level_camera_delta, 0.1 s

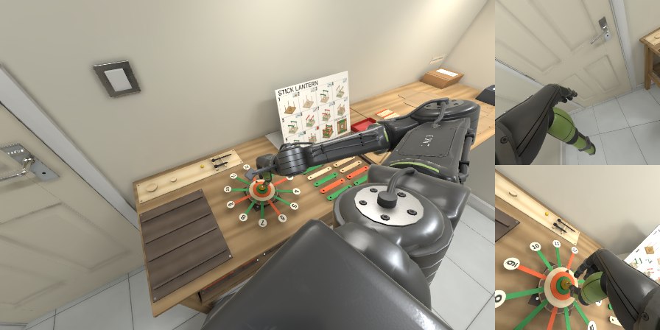R 56 518 397, 0 100 1, -37 -1 93, 8, tips 15 30 124, 16 62 125, 7 44 74, -10 40 66, -21 39 59. L -571 263 -174, 0 100 0, 66 0 -75, 96, tips 15 12 123, 21 -106 124, 4 -106 125, -13 -107 122, -28 -104 102. Base. Head -41 48. Camera 607, 0 74 67, 100 0 0

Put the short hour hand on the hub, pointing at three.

R495500504500500500497t500503499i500497499m500500498r500500498l500500499 L500500500500500500500 B500500500
